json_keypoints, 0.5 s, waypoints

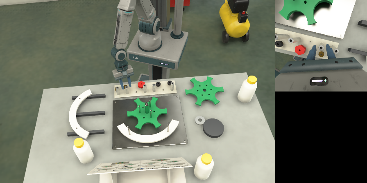R 446 -20 67, 18 16 -97, 66 -75 0, 34. Base. Camera 1307 450 1259, -56 -26 -79, -34 94 -7
{"arm": {"points": [424.1, -39.3, 183.4, 427.8, 0.5, 67.1, 463.6, -40.1, 66.9]}, "base": [0.0, 0.0, 0.000]}

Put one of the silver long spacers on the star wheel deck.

{"arm": {"points": [424.1, -38.9, 158.7, 427.9, 0.9, 42.3, 463.7, -39.6, 42.2]}}
